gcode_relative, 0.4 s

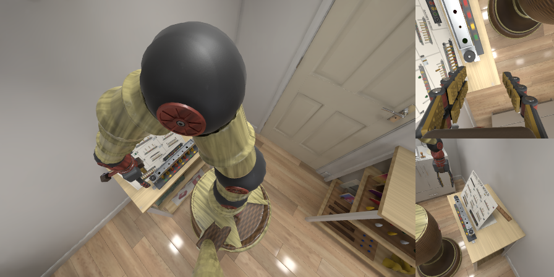R 364 196 1062, 0 0 -100, -97 24 0, 60. Base. Camera 19 144 1753, 34 -38 -86, -75 -67 0

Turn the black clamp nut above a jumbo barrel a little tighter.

G91 G1 X-4.4 Y2.9 Z13.0 A0.0 B-0.4 C0.0 S59.7
